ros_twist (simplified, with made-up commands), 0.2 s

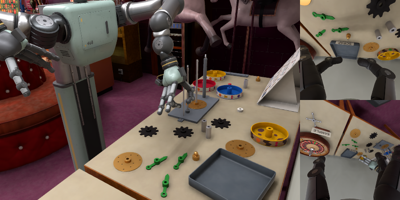R 363 -461 1165, 40 30 -87, -49 87 7, 126, tips 0 -76 145, 23 103 129, 0 74 147, -23 103 129. L 642 -106 983, 47 -18 -86, 23 97 -8, 34, tips 0 27 129, 23 -101 130, 0 -25 131, -23 -102 129. Base. Camera 1003 -802 1385, -54 73 -43, 82 57 -6

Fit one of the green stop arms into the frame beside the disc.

right_twist: {linear: {x: 0.000, y: 0.000, z: 0.000}, angular: {x: 0.00, y: 0.00, z: 0.00}}
right_gripper: {position: 0.126}
right_thumb: {thumb_x: 0.000, thumb_y: 0.000, thumb_z: 0.000}
right_index: {index_x: 0.000, index_y: 0.000, index_z: 0.000}
right_middle: {middle_x: 0.000, middle_y: 0.000, middle_z: 0.000}
right_ring: {ring_x: 0.000, ring_y: 0.000, ring_z: 0.000}
left_twist: {linear: {x: 0.011, y: -0.037, z: -0.043}, angular: {x: 0.00, y: 0.00, z: 0.00}}
left_gripper: {position: 0.033}
left_thumb: {thumb_x: 0.000, thumb_y: -0.006, thumb_z: -0.004}
left_index: {index_x: 0.000, index_y: 0.000, index_z: 0.000}
left_middle: {middle_x: 0.000, middle_y: 0.009, middle_z: -0.004}
left_ring: {ring_x: 0.000, ring_y: 0.000, ring_z: 0.000}
cmd_vel: {linear: {x: 0.000, y: 0.000}, angular: {z: 0.00}}
